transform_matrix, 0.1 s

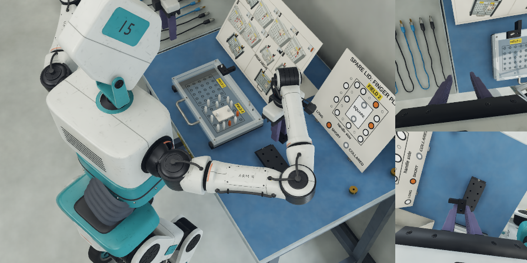R 417 -318 98, -1 -1 -100, -99 13 1, 23. L 514 241 128, 0 0 -100, -36 -93 0, 56. Base. Camera -398 -762 1402, 41 40 -82, 66 -75 -4
right matrix: -0.132 -0.991 -0.007 0.417 -0.991 0.132 -0.006 -0.318 0.007 0.006 -1.000 0.098; gripper: 0.023
left matrix: 0.933 -0.361 -0.001 0.514 -0.361 -0.933 0.000 0.241 -0.001 0.000 -1.000 0.128; gripper: 0.056
base: 0.000 0.000 0.000

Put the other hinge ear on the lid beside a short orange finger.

right matrix: -0.200 -0.980 0.001 0.435 -0.980 0.200 -0.003 -0.271 0.002 -0.002 -1.000 0.109; gripper: 0.000
left matrix: 0.932 -0.361 -0.001 0.514 -0.361 -0.932 -0.001 0.241 0.000 0.001 -1.000 0.128
